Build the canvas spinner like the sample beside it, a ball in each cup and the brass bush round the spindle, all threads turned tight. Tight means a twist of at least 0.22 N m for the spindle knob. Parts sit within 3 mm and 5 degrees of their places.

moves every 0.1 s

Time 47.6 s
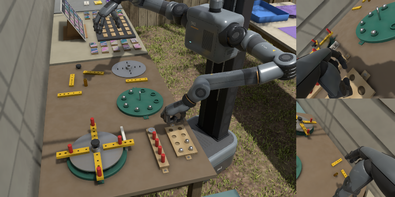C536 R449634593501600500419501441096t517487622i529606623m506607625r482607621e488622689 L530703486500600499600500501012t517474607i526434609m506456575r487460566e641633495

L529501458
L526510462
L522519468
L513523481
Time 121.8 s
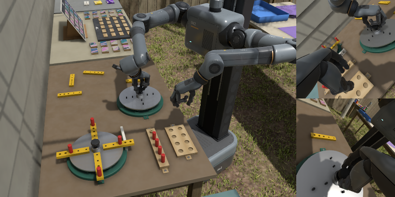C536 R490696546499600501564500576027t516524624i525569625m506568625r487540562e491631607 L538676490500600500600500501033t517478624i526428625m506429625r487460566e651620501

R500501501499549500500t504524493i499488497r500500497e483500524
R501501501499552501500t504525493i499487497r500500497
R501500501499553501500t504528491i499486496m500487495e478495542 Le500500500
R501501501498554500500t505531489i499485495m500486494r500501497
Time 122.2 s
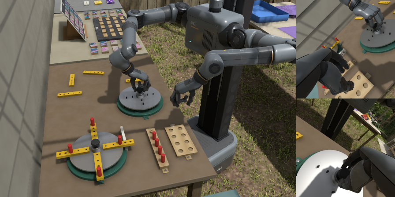C536 R490696546499600502600501507027t516524624i525568625m506567624r487541559e483630621 L538676490500600500600500501033t517478624i526428625m506429625r487460566e651620501

R501501501498554500500t505532488i499485495e482489550
R501501501499553501500
R501501501499553501500i499485496r500501499e492481545
R501501501498549501500
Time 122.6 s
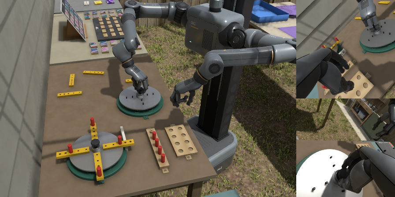C536 R490696546499600502574502433027t515525623i525568624m506567624r487542557e478624641 L538676490500600500600500501033t517478624i526428625m506429625r487460566e651620501

R501501501499544501500e502470526
R501501501499538501500
R501501501499531501500
R501501501499527501500e508471500
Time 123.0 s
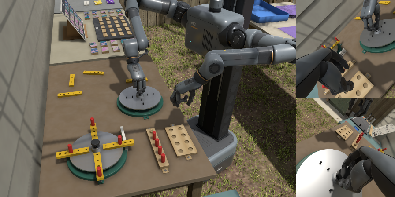C536 R490696546499600502533502406027t515525623i525568624m506568624r486542557e479611649 L538676490500600500600500501033t517478624i526428625m506429625r487460566e651620501

R501501501499525501500
R502501501500526501500
R502502501500531501500
R502501500499535501500
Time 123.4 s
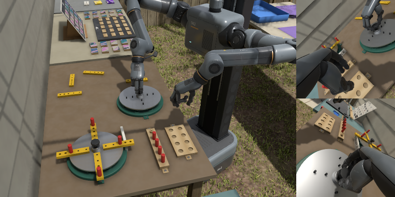C536 R490696546500600502485502401026t515525623i525569624m506568624r486542557e480609651 L538676490500600500600500501033t517478624i526428625m506429625r487460566e651620501

R502501500499539501500t507531489m500485494r500501500e496516494
R501501499499546501500
R502501499500551502500
R502501499500553502500e503509458
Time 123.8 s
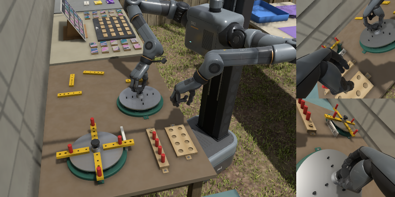C536 R491696546500600501430501428027t516525623i526569625m506568624r486543557e478616644 L538676490500600500600500501033t517478624i526428625m506429625r487460566e651620501

R501501499500554502500e507506453
R501501499500554502500
R501500499500550502500e512510457 L500500500
R501500499500540501500
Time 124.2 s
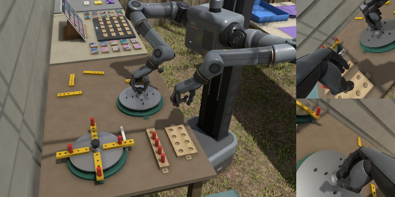C536 R491696546500600501400500507027t516525623i526569625m506568624r486543557e482620626 L538676490500600500600500501033t517478624i526428625m506429625r487460566e651620501

R501500499500527501500
R501500499501513501500
hold
hold
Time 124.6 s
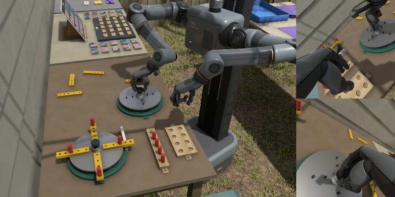C536 R491696546499600501403499525027t516525623i526569625m506568624r486543557e484622620 L538676490500600500600500501033t517478624i526428625m506429625r487460566e651620501

R501501499t504519495i499490498m500491497
Rt501503500i500498500m500498500
Rt500499500i500501500m500501500
Rt500499500i500501500m500501500
R500502500500500500500t500498500i500502500m500501500
Rt500498500i500502500m500502500
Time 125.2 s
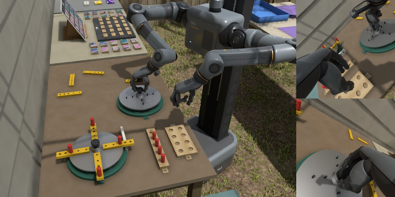C536 R491697546499600501403499525032t516523624i526572625m506571625r486543557e484622620 L538676490500600500600500501033t517478624i526428625m506429625r487460566e651620501

Rt501492499i501507499m500507499r500499503
R500500500501497500500t501491500i501508500m500510499r500498506
R500499500501487500500t501494500i500505500m500506500r500497507
R500498500500475500500i500501500m500502500r500498506e494489517
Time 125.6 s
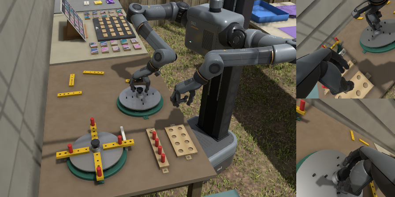C536 R491697545499600502401499517048t517515623i526579625m506579624r487541562e483622621 L538676490500600500600500501033t517478624i526428625m506429625r487460566e651620501

R500498501500461500500r500499504
R500500501501451499500m500499500
R501501501501447499500e490491544
R500500501501447499500r500500501
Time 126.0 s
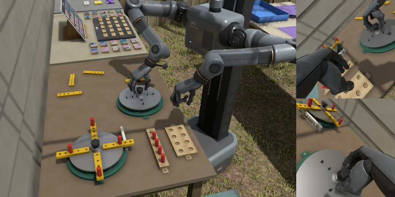C536 R491697546499600502413500451047t517515623i526578625m506579624r487540566e479617637 L538676490500600500600500501033t517478624i526428625m506429625r487460566e651620501

R500500501501447499500e496493541
R500500501500447499500
R500500501500452499500e502487522
R499500501501458499500e507474503
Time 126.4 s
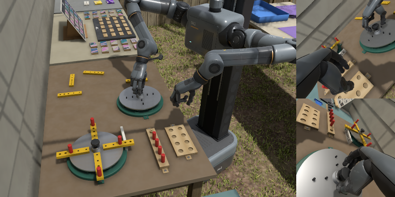C536 R491697546499600502472502404047t517515623i526578625m506579625r487540567e479613650 L538676490500600500600500501033t517478624i526428625m506429625r487460566e651620501

R500499500501463498500
R499498499500470499500
R498499499500475500500e503492492
R499500500500477500500e495514500
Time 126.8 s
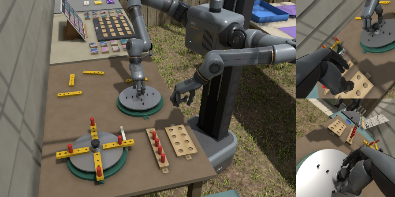C536 R490696546498600502520502402047t517515623i526578625m506578625r487540567e482603647 L538676490500600500600500501033t517478624i526428625m506429625r487460566e651620501

R501501502501477499500e490530505
R500500501501471499500e488544504
R500500500501462500500e490552496
R500500501501455499500
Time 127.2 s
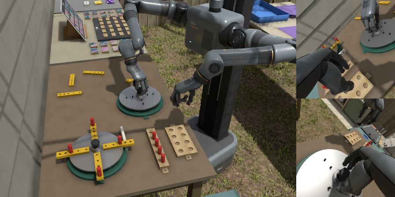C536 R490697546498600502560502420047t517515623i526578625m506578625r487540567e477621647 L538676490500600500600500501033t517478624i526428625m506429625r487460566e651620501

R499500500501450499500
R500499499501447499500
R500500499501446500500e512513450
R500500499501446500500
